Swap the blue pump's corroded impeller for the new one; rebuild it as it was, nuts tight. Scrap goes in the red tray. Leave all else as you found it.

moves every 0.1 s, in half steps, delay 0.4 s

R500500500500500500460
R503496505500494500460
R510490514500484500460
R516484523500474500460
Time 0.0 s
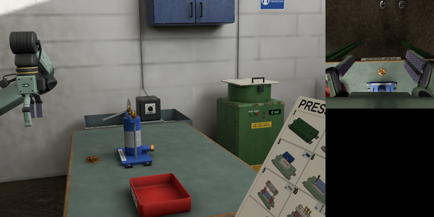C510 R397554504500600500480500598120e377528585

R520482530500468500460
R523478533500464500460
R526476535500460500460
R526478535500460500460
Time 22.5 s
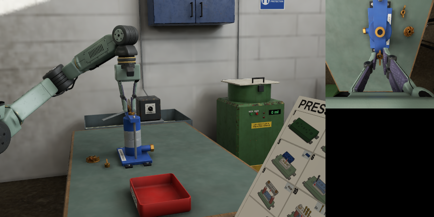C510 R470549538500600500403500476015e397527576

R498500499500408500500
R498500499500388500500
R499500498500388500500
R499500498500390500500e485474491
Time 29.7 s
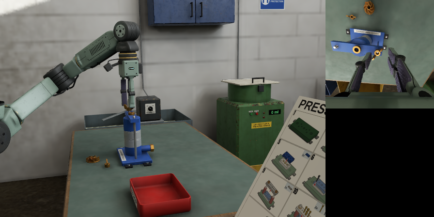C510 R473546542500600500470500595044e399526575

R480508478
hold
R498502499
hold
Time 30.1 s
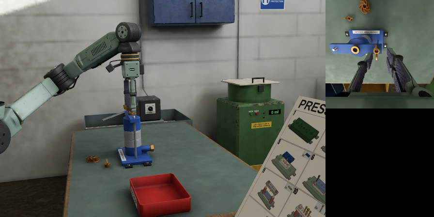C510 R471547539500600500476500597030e399526575

hold
R500500500500500500470
hold
hold
hold
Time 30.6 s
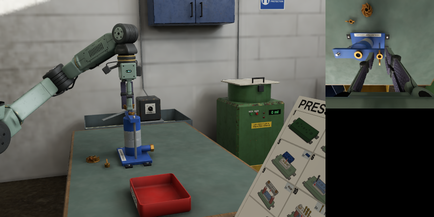C510 R470548538500600500476500597030e398526576

hold
hold
hold
hold
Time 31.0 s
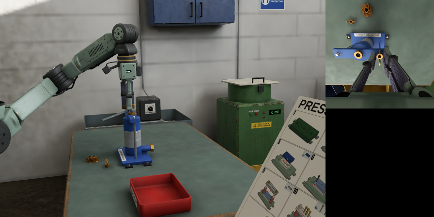C510 R470548538500600500476500597016e398526576

R500498500500492500500
R500498500500454500500
R501498502500412500500
R501498502500394500500
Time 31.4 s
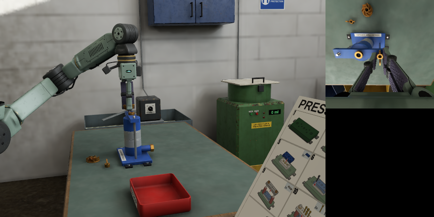C510 R470548538500600500476500597015e398526576

R501498502500390500500e474458488
R498498501500388500500e481470490
R498498501502388499500e490484494
R498498501500386500500e500500500
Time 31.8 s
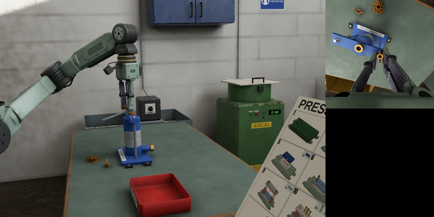C510 R470548538500600500430500571015e395522575

R498498501500390500500
R498498501500390500500e499496498
R498496501500396500500
R500494500500434500500
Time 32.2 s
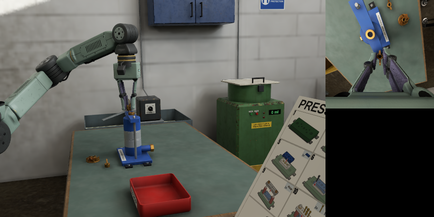C510 R470548538500600500400500496015e393518573

R500494500
R500496500
hold
hold
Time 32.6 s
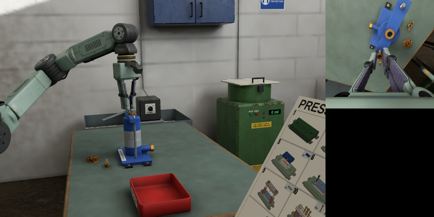C510 R470547538500600500426500433015e391515572

R494476500500502500500
R485456500501506502500
R467464498500518500500
R450484499500532500500
R440498501500538500500
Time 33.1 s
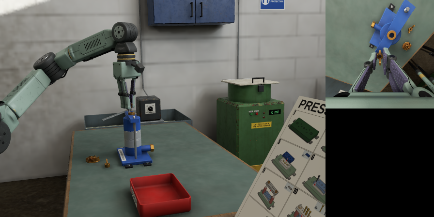C510 R470546538500600500426500432015e391514572

R438502500499538502500
R442508501499538502500
R450516499501536502500
R454538499501528502500
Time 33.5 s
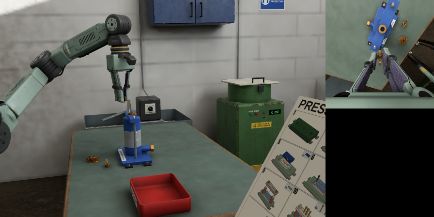C510 R462540538501600500416501445015e385515574

R461562500499520502500
R475586500499510502500
R492602500
R498610501
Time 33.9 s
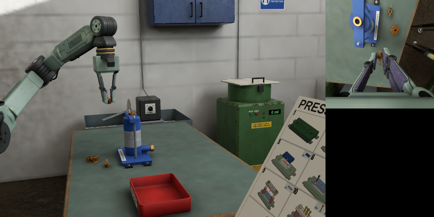C510 R450543538501600500405501470015e378520580

R500610500
R500598500
R500586500
R500564500
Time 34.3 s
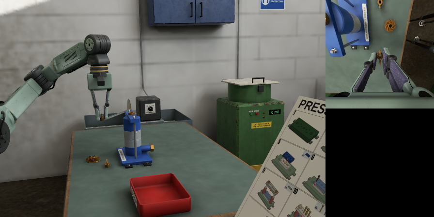C510 R446562538500600500403500476015e375532587

R500542500499500498519
R500520500
hold
hold
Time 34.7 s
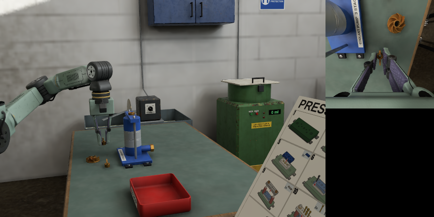C510 R445583538499600500403499476015e374541590

hold
hold
hold
hold
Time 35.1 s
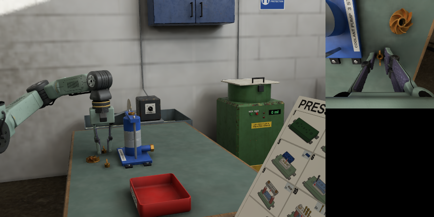C510 R446587538500600500403500476032e374542590

R500472500
R500442500
R500414500
R500400500
R502394499
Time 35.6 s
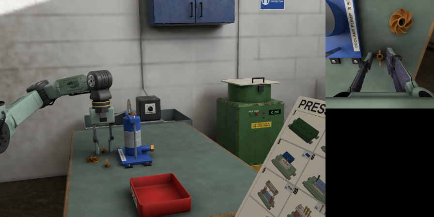C510 R446585538500600500403500476034e374541590

R505392497501500502540
R522400488
R542412479
R566440466
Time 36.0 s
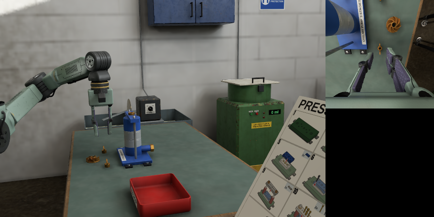C510 R446564538501600500403500476034e375532587

R586464457
R594488455
R590502456
R566520468
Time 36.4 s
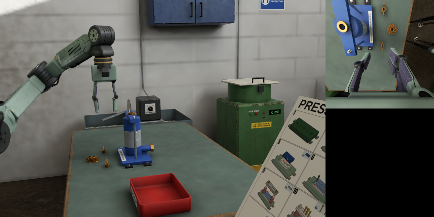C510 R454546534500600500403499476058e385521579

R539536482
R519548493
R505550497
R500546500499500498500
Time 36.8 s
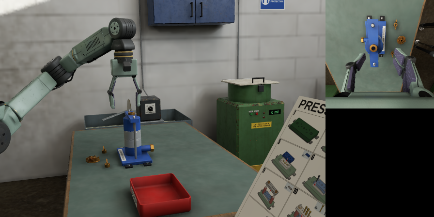C510 R471546525499600500403499476074e401519569

R501536502
R500522500
hold
hold
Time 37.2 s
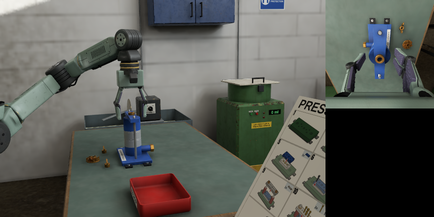C510 R473556524500600500403500476074e402523571

R500500500500500500460
R500500500500500500460
R500500500500500500460
R500500500500500500460
R500500500500500500460
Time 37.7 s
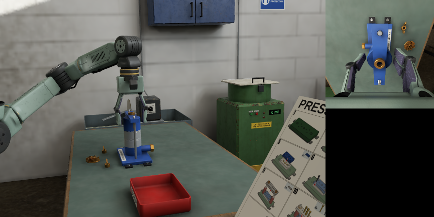C510 R473558524500600500403500476074e402525572

R500500500500500500490
R500500500500500500490
R500500500500500500490
hold
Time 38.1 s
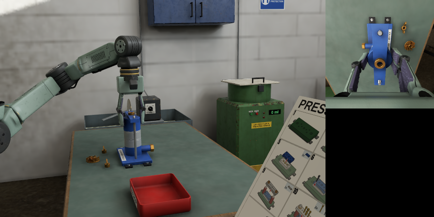C510 R473558524500600500403500476057e402525572

hold
hold
hold
R500472500
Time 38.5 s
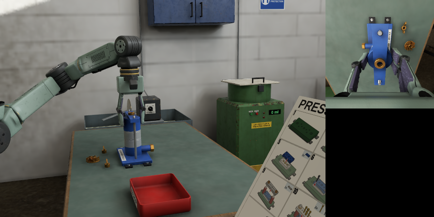C510 R473558524500600500403500476057e402525572

R501440502
R496412509
R492402525
R487432559
R480474590
R477496609500500500500
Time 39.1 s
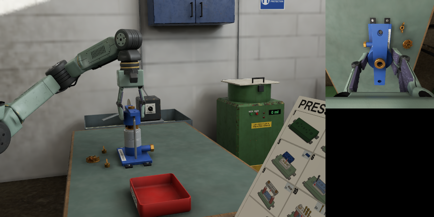C510 R473548525500600500403500476057e402520569

R475496610e451512533
R476498605e454508529
R477504601e457508524
R478526599e458518528
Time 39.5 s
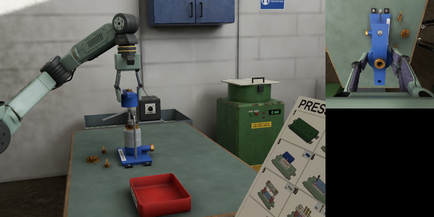C510 R470540542500600500403500476057e395520573

R481548587
R487574561
R494592531
R497604511
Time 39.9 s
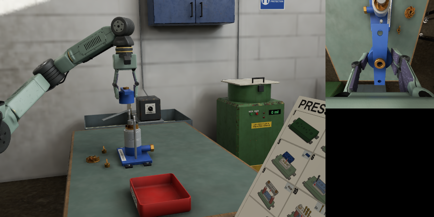C510 R465543564500600499403500476057e385522579

R499602502e473526517
R498596501e474520513
R498580499e487526512
R499560498e492526510
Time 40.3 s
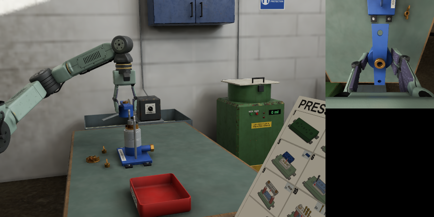C510 R463562573500600500403500476057e379533586

R500538500500500500517e495514505
R500516500
hold
hold
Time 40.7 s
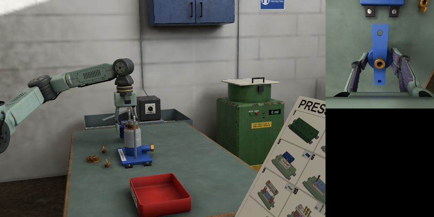C510 R463581573500600500403500476057e376538589

hold
hold
hold
hold
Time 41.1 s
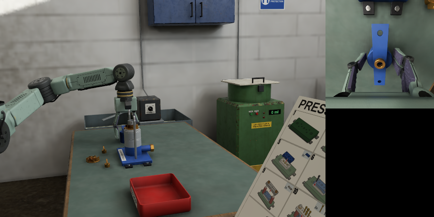C510 R463583573500600500403500476074e376539589

R500474500
R500444500
R498416499
R499402498
R501396496
R503398487500504500470
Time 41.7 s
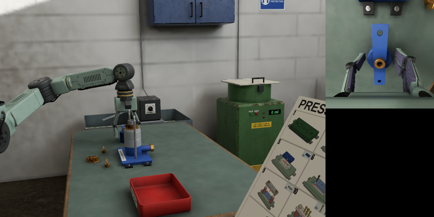C510 R463579573500600500403500476074e376536588

R506412469500520500500
R510430452500538500500
R514456436500562500500
R518474425500580500500
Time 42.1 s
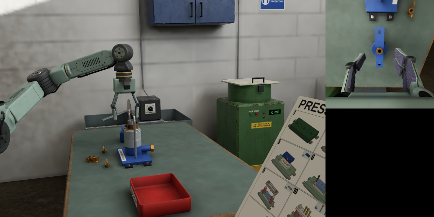C510 R463559572500600500403500476074e379526583

R521490414500588500500
R521498406500590500500
R522500401500592500500e556506477
R522500401500592500500e555502471
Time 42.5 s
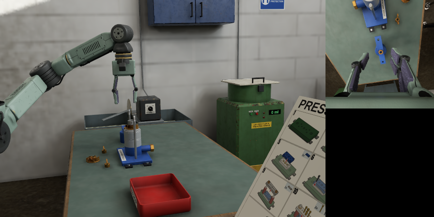C510 R465545561501600500401501512049e387523579

R520504404500592500500e554502469
R519512414500584500500e551508472
R513538439500558500500e534522489
R506562469498526501500e506520507
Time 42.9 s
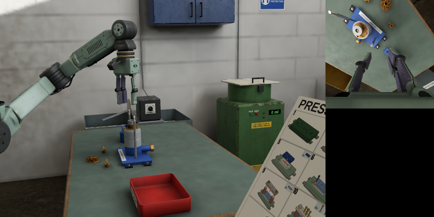C510 R470544541500600500430500572044e399525574

R501560489498508501500e487504512
R499540498500502500460e486500510
R500520500499500498460
R501506502498498499460
